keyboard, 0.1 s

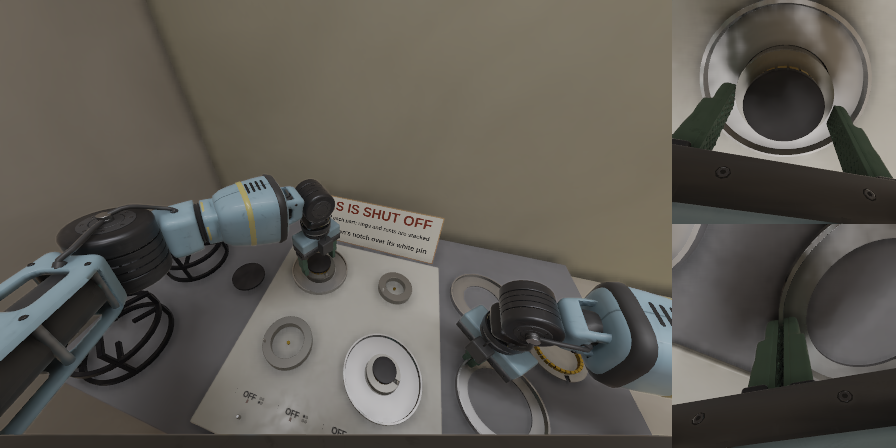R 285 537 154, 0 100 -1, 42 -1 -91, 3. L -46 503 382, 0 100 0, 76 0 65, 80. Base. Head 0 44. Camera 552, 0 69 73, 100 0 0

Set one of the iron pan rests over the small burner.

R> a1 r11 w1 e1 x3 L> a3 r9 s2 x40
